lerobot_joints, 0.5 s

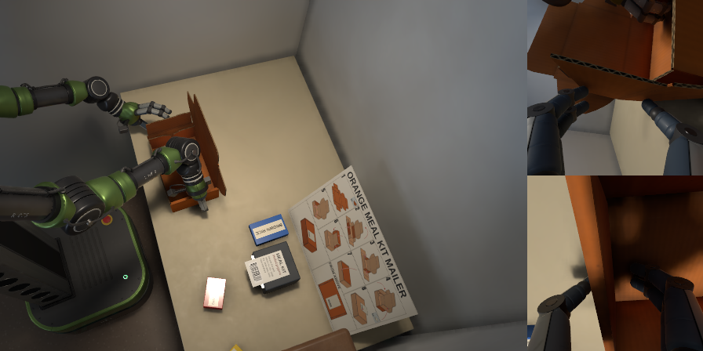R joints -23 16 53 -37 -85 -57, 508 -116 800, 7 1 -100, 0 100 1, 41, tips 0 -29 146, 12 29 146, -12 29 147. L joints 13 -12 74 56 -47 -78, 491 141 877, 81 -58 -6, -14 -9 -99, 74, tips 0 46 145, 12 -45 147, -12 -44 147. Torso joints 786. Base. Camera 385 -585 2106, 24 33 -91, 91 -41 10
{"right_j1.pos": -22.9, "right_j2.pos": 16.5, "right_j3.pos": 52.9, "right_j4.pos": -37.5, "right_j5.pos": -85.4, "right_j6.pos": -56.9, "right_grip.pos": 32, "right_thumb_x.pos": 0.0, "right_thumb_y.pos": -29.0, "right_thumb_z.pos": 145.7, "right_index_x.pos": 11.5, "right_index_y.pos": 28.8, "right_index_z.pos": 146.0, "right_middle_x.pos": -11.5, "right_middle_y.pos": 28.7, "right_middle_z.pos": 147.0, "left_j1.pos": 13.1, "left_j2.pos": -11.8, "left_j3.pos": 74.1, "left_j4.pos": 55.6, "left_j5.pos": -47.3, "left_j6.pos": -78.3, "left_grip.pos": 58, "left_thumb_x.pos": 0.0, "left_thumb_y.pos": 46.5, "left_thumb_z.pos": 145.2, "left_index_x.pos": 11.5, "left_index_y.pos": -44.7, "left_index_z.pos": 146.5, "left_middle_x.pos": -11.5, "left_middle_y.pos": -44.0, "left_middle_z.pos": 146.7, "t1.pos": 785.6, "forward.pos": 0.0, "left.pos": 0.0, "turn_left.pos": 0.0}

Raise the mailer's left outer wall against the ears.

{"right_j1.pos": -23.4, "right_j2.pos": 17.4, "right_j3.pos": 49.5, "right_j4.pos": -37.9, "right_j5.pos": -84.5, "right_j6.pos": -54.6, "right_grip.pos": 42, "right_thumb_x.pos": 0.0, "right_thumb_y.pos": -29.5, "right_thumb_z.pos": 145.9, "right_index_x.pos": 11.5, "right_index_y.pos": 53.7, "right_index_z.pos": 149.2, "right_middle_x.pos": -11.5, "right_middle_y.pos": 28.7, "right_middle_z.pos": 147.0, "left_j1.pos": 8.9, "left_j2.pos": -11.0, "left_j3.pos": 81.2, "left_j4.pos": 37.1, "left_j5.pos": -51.5, "left_j6.pos": -73.1, "left_grip.pos": 59, "left_thumb_x.pos": 0.0, "left_thumb_y.pos": 46.2, "left_thumb_z.pos": 145.2, "left_index_x.pos": 11.5, "left_index_y.pos": -46.5, "left_index_z.pos": 146.5, "left_middle_x.pos": -11.5, "left_middle_y.pos": -45.0, "left_middle_z.pos": 146.7, "t1.pos": 784.7, "forward.pos": 0.0, "left.pos": 0.1, "turn_left.pos": 0.0}
